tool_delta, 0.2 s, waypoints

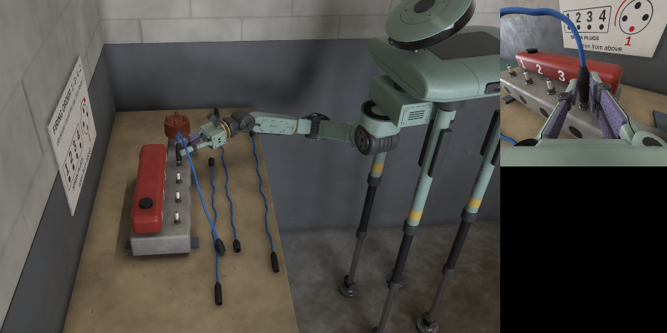R -211 945 1356, -81 12 -57, -57 0 82, 18. Base. Camera 1091, 1 60 80, 100 -2 0

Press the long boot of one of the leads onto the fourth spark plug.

R489500501500498500482 B500500500
